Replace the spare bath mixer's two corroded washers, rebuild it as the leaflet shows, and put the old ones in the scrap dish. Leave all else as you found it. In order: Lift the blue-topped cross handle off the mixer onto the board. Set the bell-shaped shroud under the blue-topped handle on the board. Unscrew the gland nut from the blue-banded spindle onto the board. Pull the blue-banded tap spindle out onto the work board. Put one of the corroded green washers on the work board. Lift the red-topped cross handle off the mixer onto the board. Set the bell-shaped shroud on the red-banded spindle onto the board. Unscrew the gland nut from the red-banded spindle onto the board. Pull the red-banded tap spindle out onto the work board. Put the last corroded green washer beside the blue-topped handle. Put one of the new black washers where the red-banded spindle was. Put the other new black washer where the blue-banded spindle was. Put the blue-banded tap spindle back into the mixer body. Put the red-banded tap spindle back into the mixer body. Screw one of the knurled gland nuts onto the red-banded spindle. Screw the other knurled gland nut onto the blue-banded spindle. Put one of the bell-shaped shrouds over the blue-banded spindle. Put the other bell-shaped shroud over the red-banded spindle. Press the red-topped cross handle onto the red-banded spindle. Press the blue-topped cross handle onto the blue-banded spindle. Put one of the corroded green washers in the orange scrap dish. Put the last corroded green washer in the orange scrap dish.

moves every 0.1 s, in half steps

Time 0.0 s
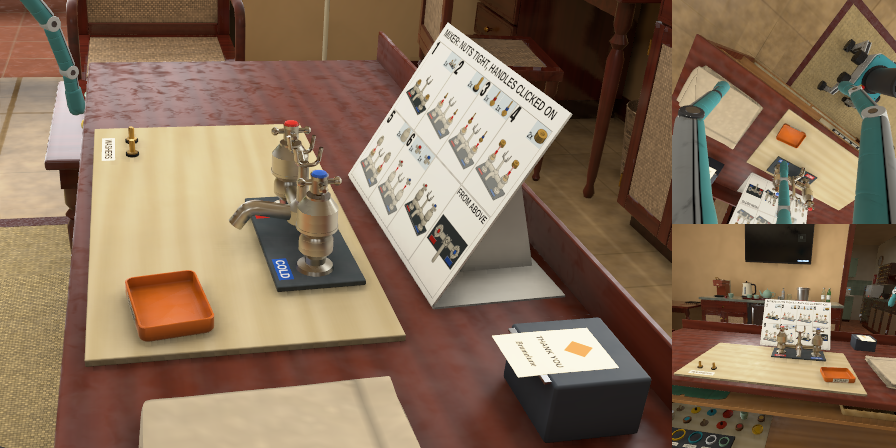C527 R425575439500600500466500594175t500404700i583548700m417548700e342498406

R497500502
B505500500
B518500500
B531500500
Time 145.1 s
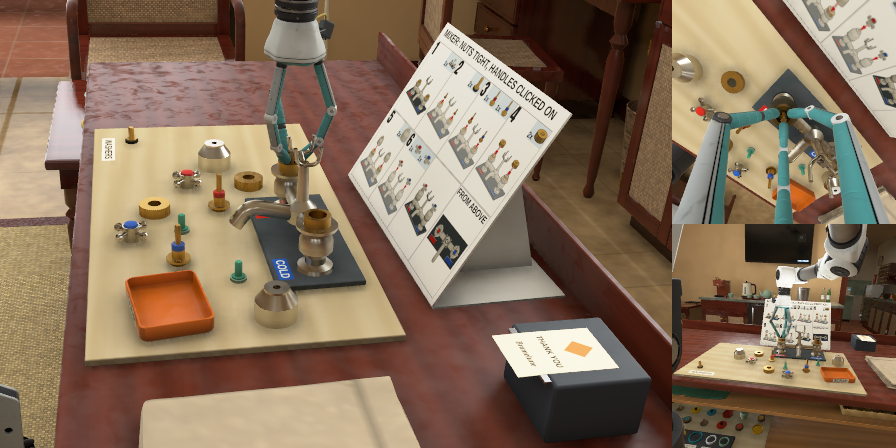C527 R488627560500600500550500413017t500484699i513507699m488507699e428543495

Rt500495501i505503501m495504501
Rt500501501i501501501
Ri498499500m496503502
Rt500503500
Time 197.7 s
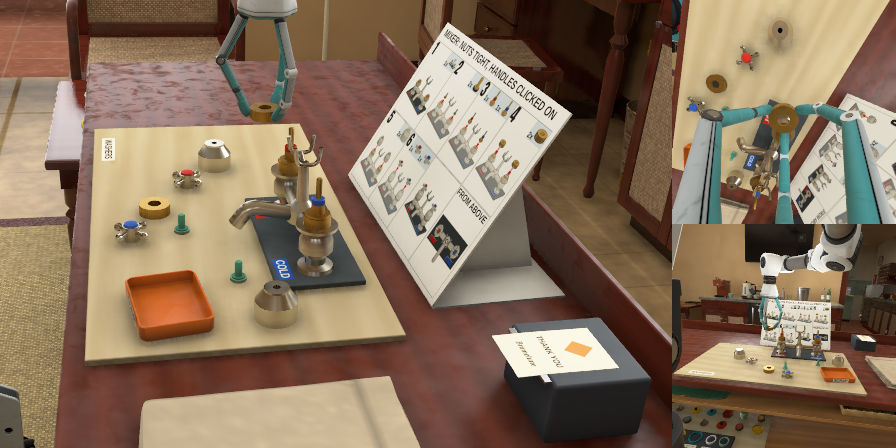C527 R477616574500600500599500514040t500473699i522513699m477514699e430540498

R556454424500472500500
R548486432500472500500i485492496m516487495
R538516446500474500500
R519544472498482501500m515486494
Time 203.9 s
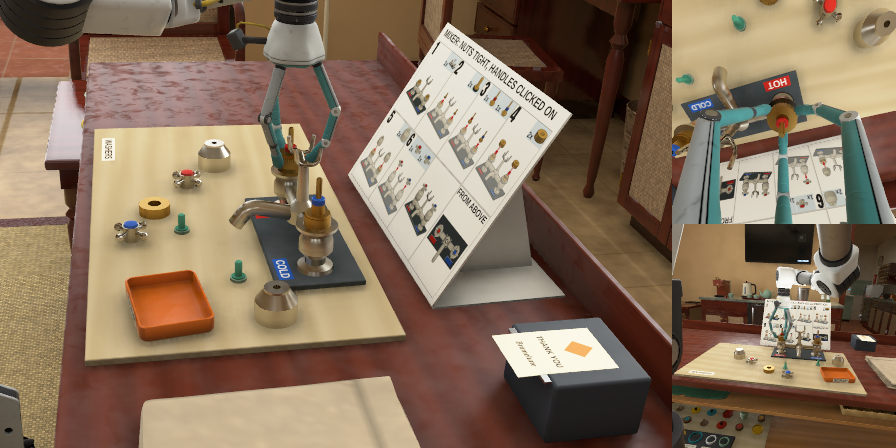C527 R488628561500600500551500586040t500472699i521512699m476512699e422557499

hold
hold
R498500501t499510498i492496498m511489496
R498500501500492500500t500504500i497499500m504496499
R498500501500456500500t500499500i501500500m499500500
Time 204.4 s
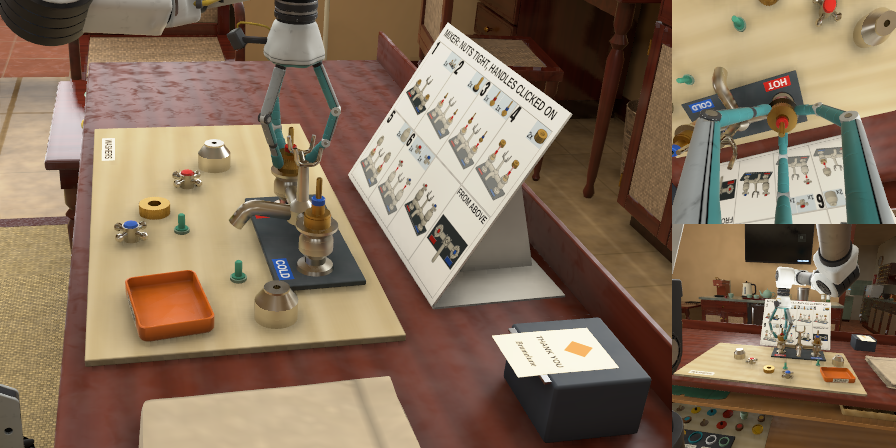C527 R488628561500600500550500586041t500471699i521512699m476512699e422557499

R498500501500414500500t500499500i501501500m499501500
R498500501502384499500t500499500i502501500m499501500
R498500501502374499500t500499500i502501500m498502500
R497500500500372500500m498501500
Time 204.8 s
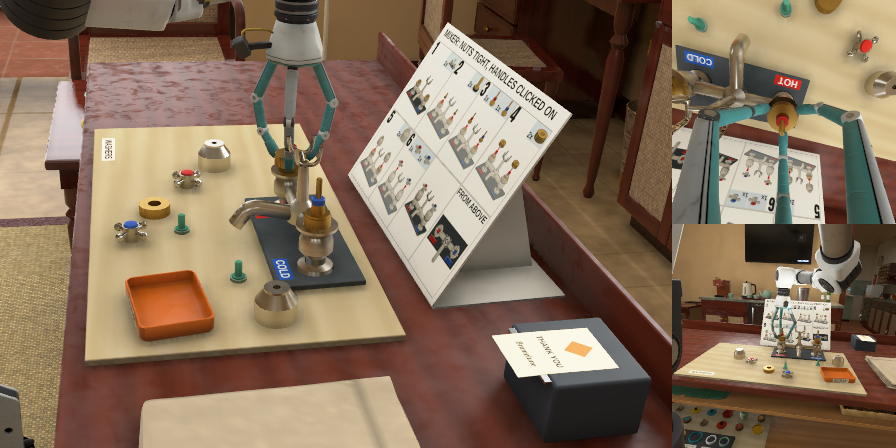C527 R488628561500600500501500600045t500469699i523514699m475513699e423555498

R496500501500372500500t500499499
R497500500500372500500
R497500500500372500500t500501500
R497502500500370500500t500502500
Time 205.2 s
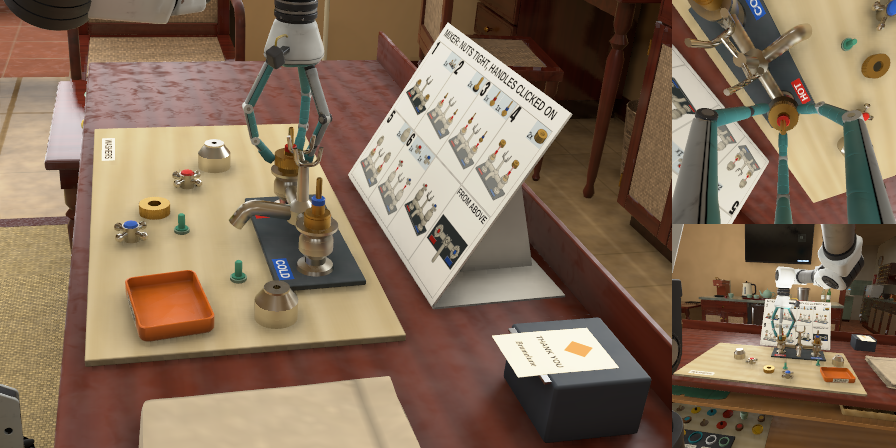C527 R488628561500600500423500564048t500468698i525515699m473514699e425552497

R498500501500370500500
R498500501500370500500i499499499e503492500
R498500501500372500500i499498499
R497500502500372500500
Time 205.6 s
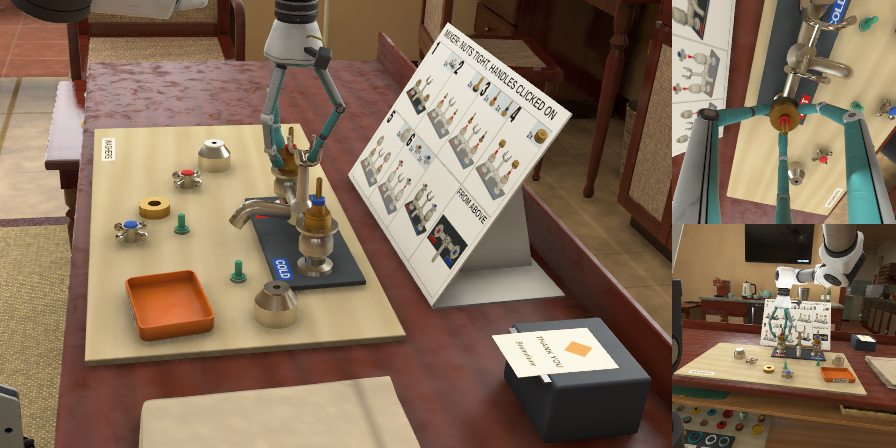C527 R488628560500600500401500488048t500470698i525516699m473514699e426550497

R497500502502372499500
R497500502502370499500i498497499
R498500501500370500500
R498500501500372500500i497497499
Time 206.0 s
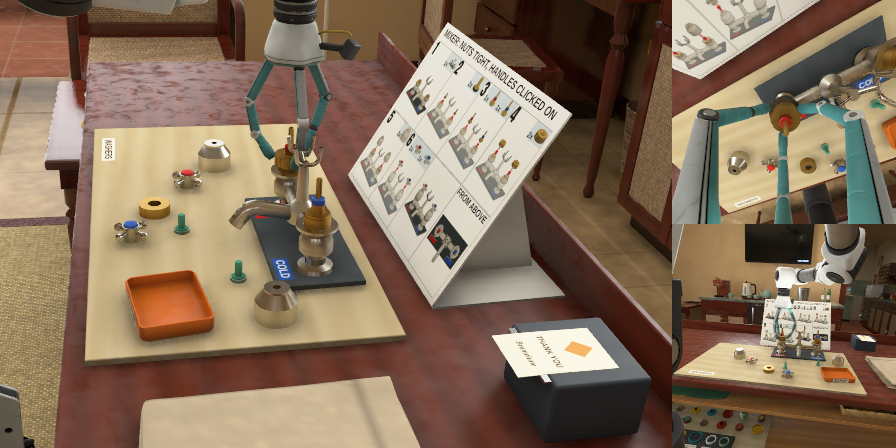C527 R488628561500600500432500427048t500470698i526515699m473514699e426548496

R497500502500372500500
R497500502500372500500i497497500
R497498502500370500500
R496500501500370500500
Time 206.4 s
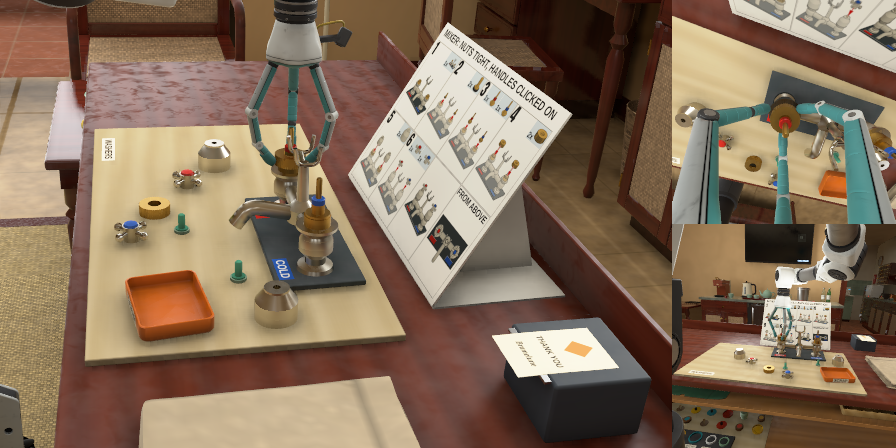C527 R488628561500600500514500401047t500470698i525514699m473514699e427546495

R498500501500370500500i497498500
R497500502500372500500
R498500501500376500500
R496502498500400500500e502498499
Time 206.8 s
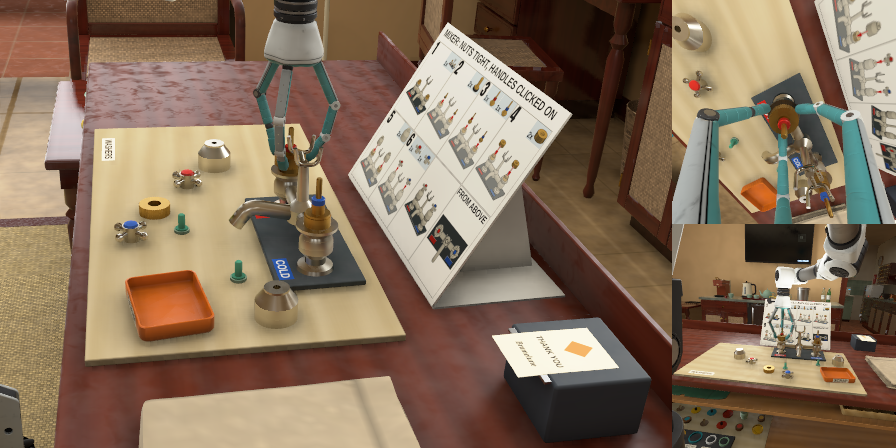C527 R488628561500600500581500441046t500470698i523513699m472514699e428544495

R497504495500430500500t500501501i500500501m501502500
R497502495500462500500t500503501i501501500
R496502498i501501500
Rt500504500
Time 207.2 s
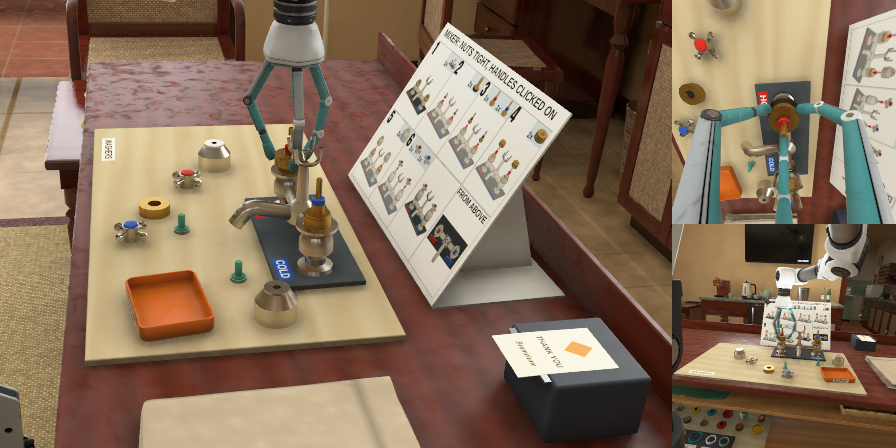C527 R488628560500600500595500470046t500471700i524514699m473516699e428544494

Rt500502499i496498499m503498499
Rt500507498i489494498m510494498
Rt500512496i483490495m516491495
Rt500513497i482489495m516491496
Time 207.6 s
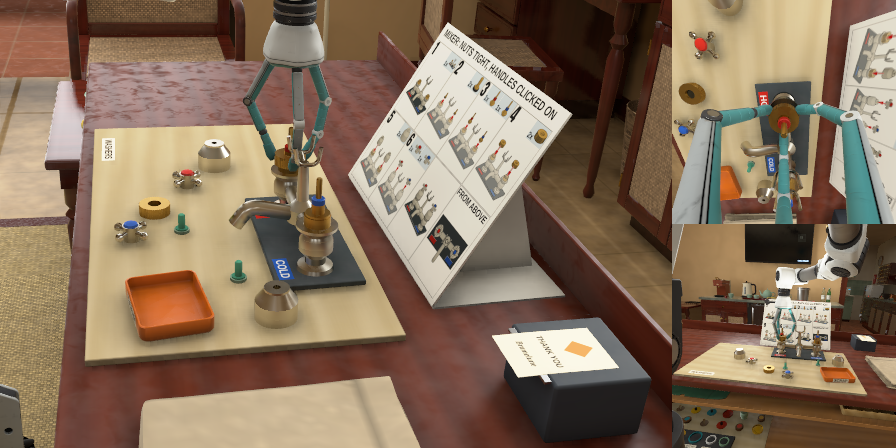C527 R488628560500600500595500470041t500474699i523514699m476513699e428544494

R497500500500508500500t500513497
R497500500500546500500
R498500501500590500500
R498500501500620500500m513491496
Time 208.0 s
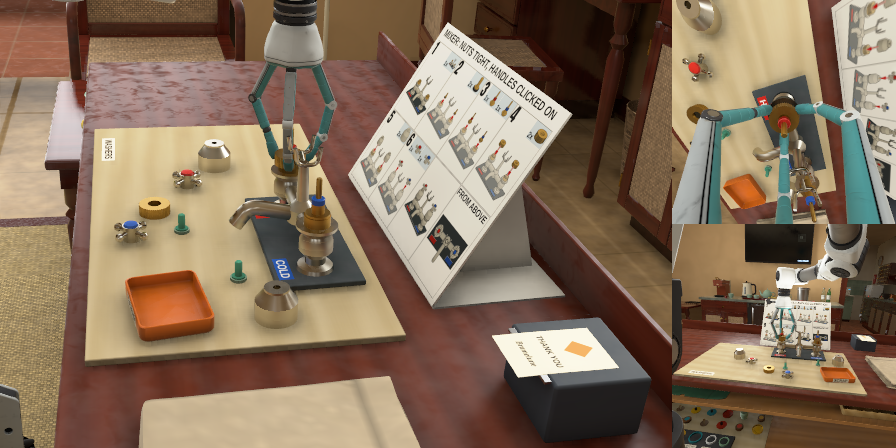C527 R488628560500600500585500447041t500473699i523513699m477514699e428544494

R498500501500630500500
R498500501500632500500
R497500500500632500500e496514505
R496500501500634500500
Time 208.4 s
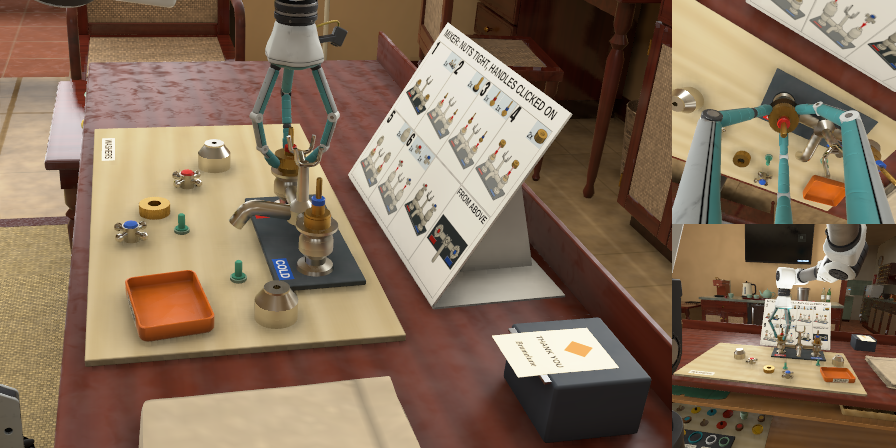C527 R488629560500600500510500401040t500473699i523513699m477513699e427546495

R497500502500634500500
R497500502500634500500
R497500502500632500500
R497500502499632498500
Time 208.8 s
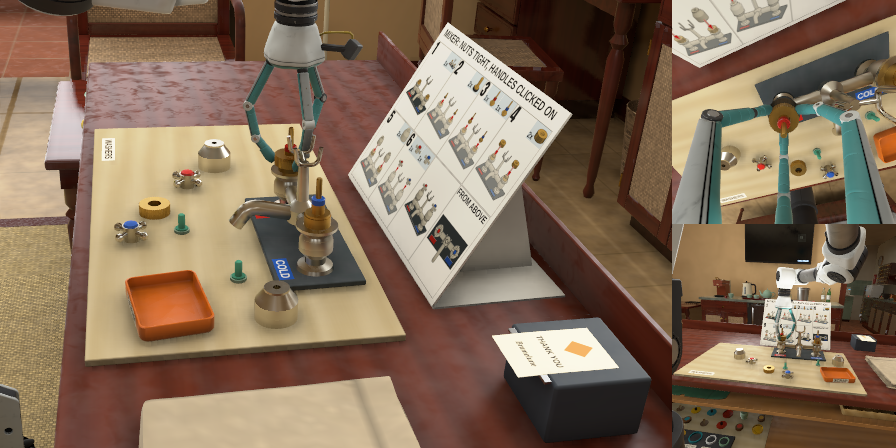C527 R488629560500600500434500425040t500473699i523513699m477513699e426548495

R497500502500632500500
R497500502500632500500e495516506
R497500502500634500500i483489494
R497498502500634500500
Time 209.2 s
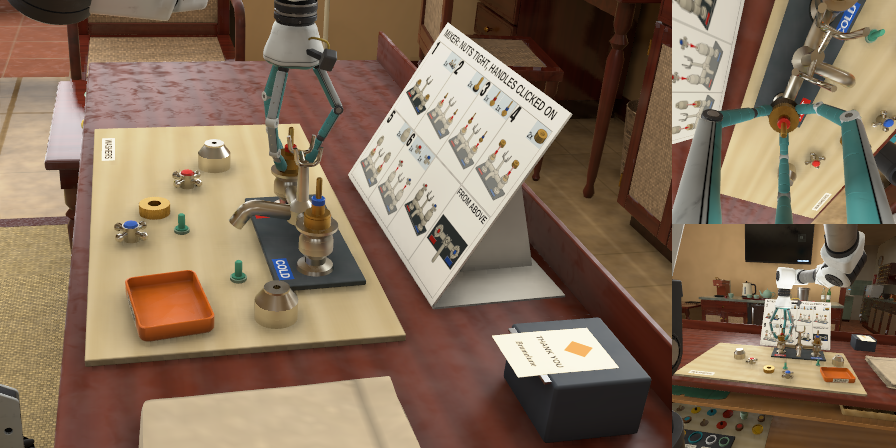C527 R488629560500600500400500498040t500474699i523513699m477513699e425550496

R498498501500634500500
R498498501500632500500
R497500502500632500500
R497500502499632498500m513490496
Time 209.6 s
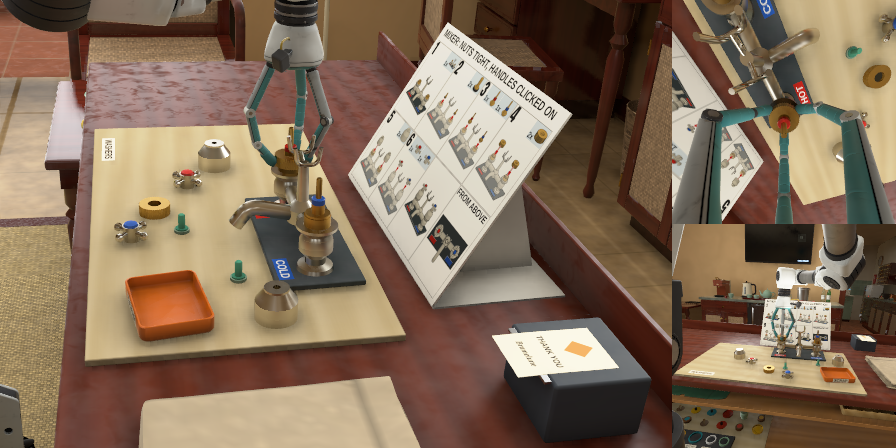C527 R488629560500600500430500572040t500473699i523513699m477513699e425552496

R497498502499632498500
R498498501500632500500e493516510
R498498501500634500500
R498498501500634500500
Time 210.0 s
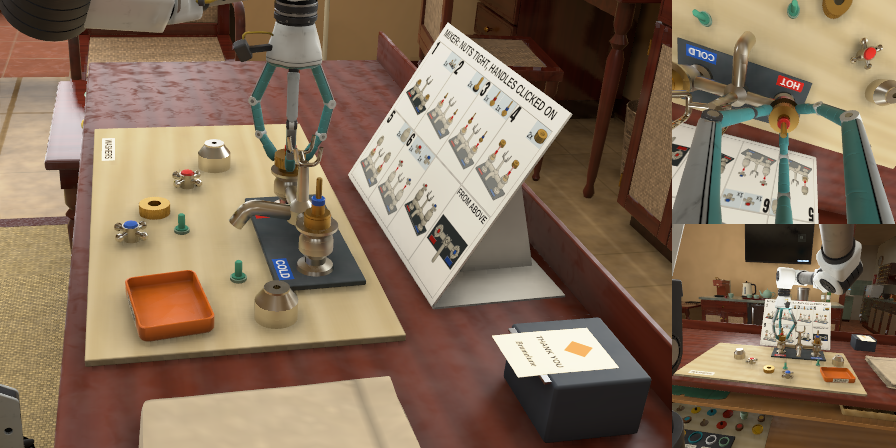C527 R488629560500600500505500600040t500473699i523513699m477513699e423555497

R498498501499626498500
R498498501499586498500
R498498501500544500500
hold
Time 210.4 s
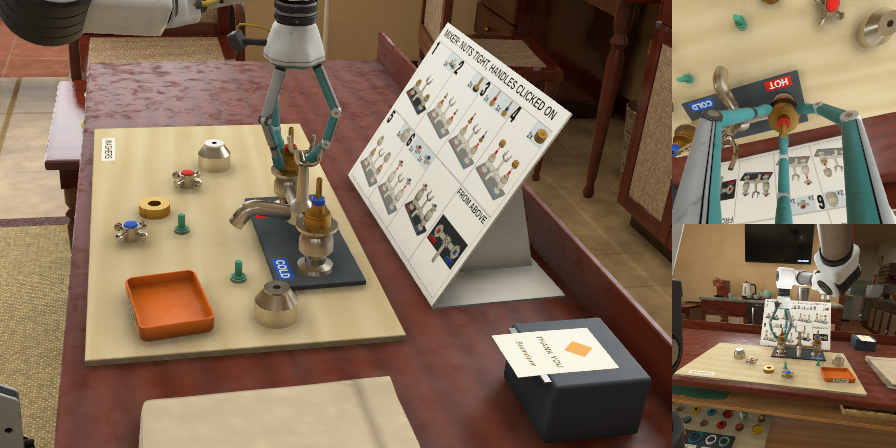C527 R488629560500600500551500586040t500473699i523512699m477513699e422557498

hold
hold
Rt500509498i487492496m509492497
R497498500499490498500t500503499i496497499m503497499
R497498500499454498500t500499500i501500500m500501500
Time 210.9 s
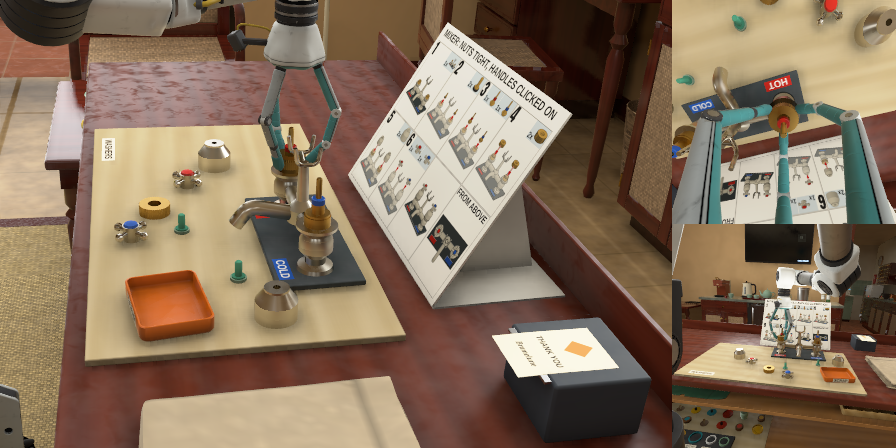C527 R488629560500600500550500586041t500473699i523513699m476512699e422557498

R497498500500412500500t500499500i501501500m499501500
R497500500500382500500t500498500i502500500m499502500
R496502501500370500500t500498500i502500500m498502500
R496502501500368500500t500497500i502501500
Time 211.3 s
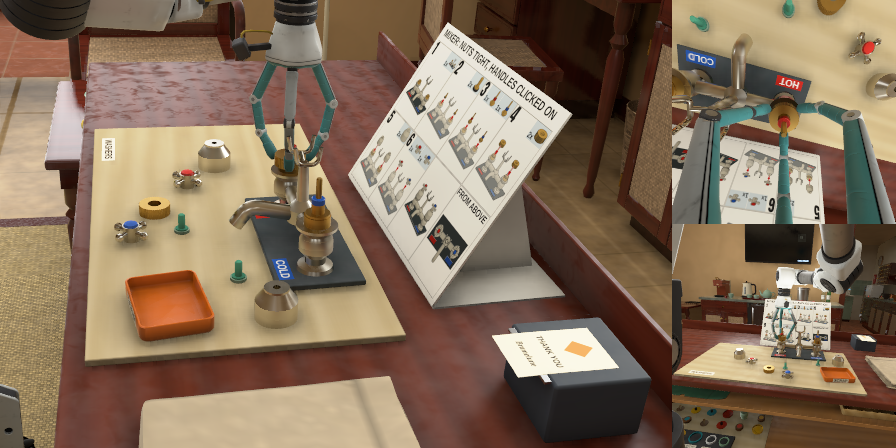C527 R488628560500600500490500599046t500470699i526514700m475514699e424555497

R497500502500368500500t500499500i503502500m498501500
R498500501500368500500t500499500i502502500
R498500501500366500500m499501500e504490499
R497502500500366500500
